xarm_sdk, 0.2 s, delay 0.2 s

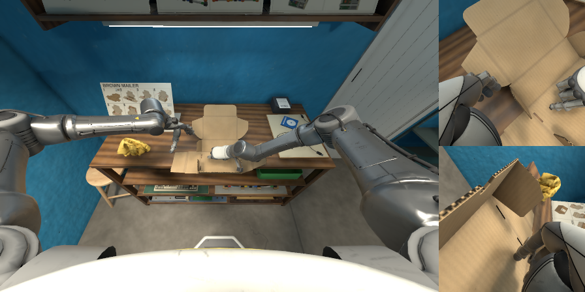R 591 7 834, 44 1 -90, 6 100 4, 71, tips 9 -10 132, 17 108 136, 6 47 80, -11 44 71. L 579 177 968, -40 -15 -90, -89 31 35, 104, tips 6 39 115, 25 -143 111, 6 -143 112, -12 -144 108. Base. Head 0 52. Camera 128 2 1543, 61 0 -79, 0 -100 0
right.set_servo_cartesian([590.8, 6.8, 833.9, 177.4, 26.2, 175.6])
right.set_gripper_position(581)
right.move_thumb(8.9, -9.7, 132.4)
right.move_index(17.0, 107.8, 135.6)
right.move_middle(6.4, 46.9, 80.3)
right.move_ring(-11.1, 43.7, 71.3)
left.set_servo_cartesian([578.9, 177.0, 968.5, 159.0, -14.7, -103.7])
left.set_gripper_position(850)
left.move_thumb(5.7, 39.2, 114.6)
left.move_index(24.8, -142.8, 111.4)
left.move_middle(6.2, -143.0, 112.0)
left.move_ring(-11.6, -143.6, 108.5)
base.move(0.0, 0.0, 0.0)
head.move(0.0, 52.3)

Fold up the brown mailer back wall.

right.set_servo_cartesian([592.2, 3.7, 825.0, 178.3, 25.9, 176.0])
right.set_gripper_position(455)
right.move_thumb(9.7, -5.8, 133.3)
right.move_index(20.2, 98.0, 137.7)
right.move_middle(6.3, 46.9, 80.2)
right.move_ring(-11.1, 43.7, 71.2)
left.set_servo_cartesian([605.2, 173.6, 927.8, 172.5, -39.9, -99.5])
left.move_thumb(5.9, 39.5, 114.4)
